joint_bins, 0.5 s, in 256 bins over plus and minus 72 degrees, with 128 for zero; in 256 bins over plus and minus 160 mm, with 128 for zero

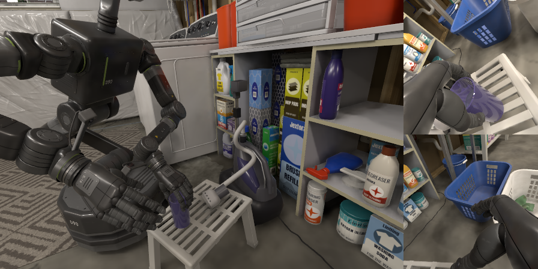R joints 70 95 -82 121 159 21 -17, 531 -384 531, 40 58 -71, 82 -57 0, 96, tips 15 -12 123, 21 104 125, 4 106 126, -12 107 122, -28 103 103. L joints 58 -6 -87 77 -16 -71 75, 471 -185 336, 15 0 -99, -93 33 -14, 57, tips 15 -13 124, 21 -83 125, 4 -86 126, -12 -81 122, -27 -82 109. Torso joints 16. Camera 784 -664 802, -35 86 -36, 93 35 -9

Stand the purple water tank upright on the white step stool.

128 128 128 128 128 128 128 255 128 128 128 128 128 128 128 128 128 128 128 128 128 128 128 128 128 128 127 128 128 128 163 127 154 133 129 112 130 128 120 129 127 122 129 128 126 128 128
